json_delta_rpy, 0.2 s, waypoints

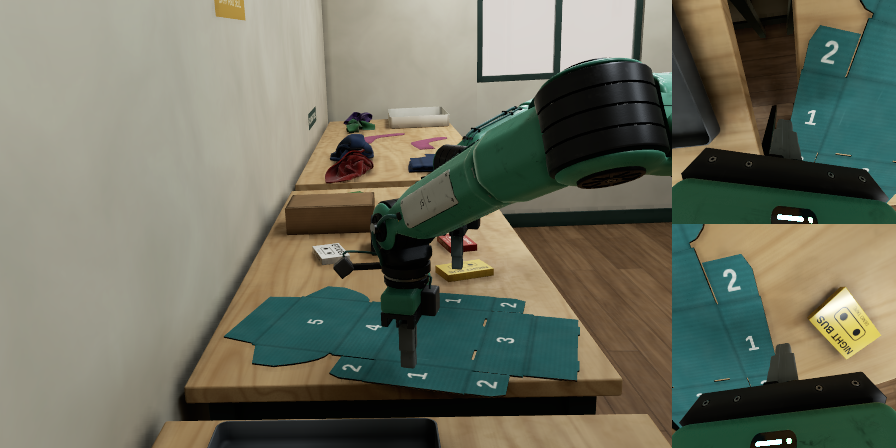R 614 -159 862, 0 0 -100, -2 -100 0, 0. L 616 273 858, 0 -1 -100, -2 -100 1, 0. Base. Camera 403 1151 1316, 33 -91 -26, -94 -32 -5

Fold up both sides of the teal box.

{"right": {"position": {"x": 2.6, "y": 6.5, "z": -35.2}, "rotation": {"roll": 0.0, "pitch": -0.1, "yaw": 0.2}}, "left": {"position": {"x": 1.1, "y": 5.0, "z": -37.4}, "rotation": {"roll": 0.1, "pitch": 0.4, "yaw": 0.5}}, "base": {"forward": 0.1, "left": -0.1, "turn_left": 0.0}}
